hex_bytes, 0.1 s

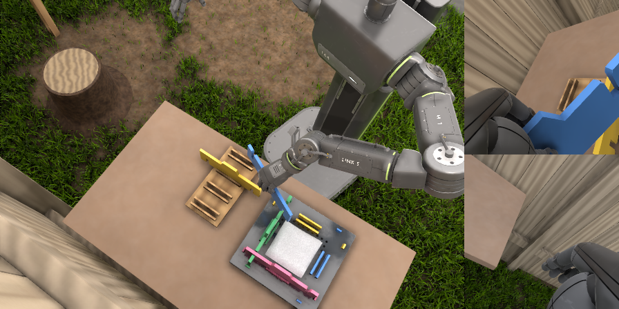R -128 960 902, 0 100 0, -77 0 -63, 81, tips 13 -10 103, 18 89 104, 3 90 105, -11 90 102, -24 88 86. L 107 1050 366, 2 100 -1, 93 -2 36, 5, tips 13 -30 104, 17 -47 105, 3 -47 105, -10 -46 102, -24 -44 92. Base. Camera 1249, 0 92 39, 100 0 0

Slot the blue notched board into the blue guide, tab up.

8058017FE80080080000080080080080080080080080080080080080080080080073384B8097FF8018E6FFF800800800800800800800800800800800800800800800800800800
